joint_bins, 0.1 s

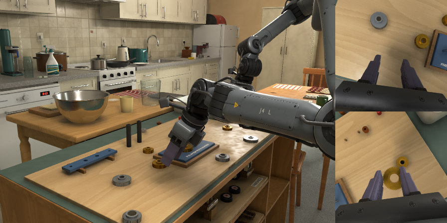R joints 76 53 -115 114 -50 -49 -18, 444 -294 122, 44 -17 -88, -36 -93 0, 38. L joints -21 26 -17 122 -1 -70 -143, 380 238 97, 46 5 -88, 12 -99 0, 46. Torso joints 769. Base. Camera -54 890 425, 55 -80 -25, -82 -57 1

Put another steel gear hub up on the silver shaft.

129 117 133 131 112 127 143 43 120 117 152 129 108 133 126 126 128 128 128 128
